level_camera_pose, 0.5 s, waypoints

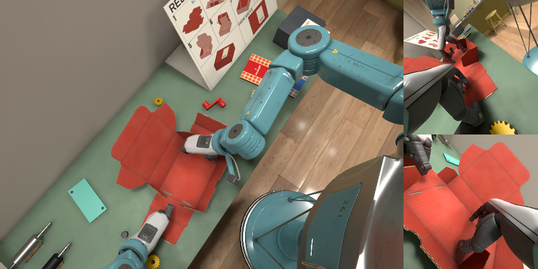R -10 755 189, -1 100 -1, -96 -1 28, 37, tips 14 11 124, 15 82 125, 6 44 73. L -110 771 -9, 2 100 6, -42 6 -90, 31, tips 16 -15 107, 16 -78 108, 6 -44 74. Base. Camera 770, 0 95 32, 100 0 0
R498689297499600499404499528037t500500500i500500500m500500500 L473693248502600506458506410031t500500500i500500500m500500500 B500500500

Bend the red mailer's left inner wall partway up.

R498692297500600500404500528039t501498500i500502500 L473690249503600506458507410028t500498499
